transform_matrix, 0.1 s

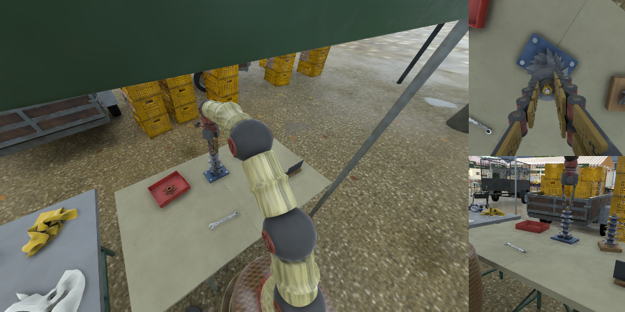R 742 125 211, 0 0 -100, 80 -59 0, 22. Base. Camera 59 173 859, 68 -18 -71, -25 -97 0
matrix: 0.594 0.805 0.003 0.742 0.805 -0.594 0.004 0.125 0.005 0.000 -1.000 0.211; gripper: 0.022
base: 0.000 0.000 0.000

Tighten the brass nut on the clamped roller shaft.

matrix: 0.171 0.985 0.009 0.740 0.985 -0.171 0.003 0.125 0.005 0.008 -1.000 0.211
